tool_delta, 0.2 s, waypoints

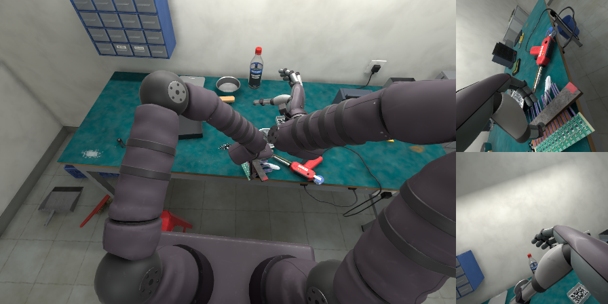R 135 451 560, -57 32 76, 66 -38 65, 114, tips 15 -24 137, 21 109 141, 4 109 141, -13 110 136, -28 111 118. L 134 810 512, -9 93 35, -94 4 -34, 44, tips 15 -13 139, 23 -72 140, 6 -72 141, -9 -32 70, -22 -32 62. Camera 868, 0 83 56, 100 0 0

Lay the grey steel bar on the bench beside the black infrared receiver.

R500500500500500500500 L506500519500500500501t500499500i500500500m500501499r500500500l500500500
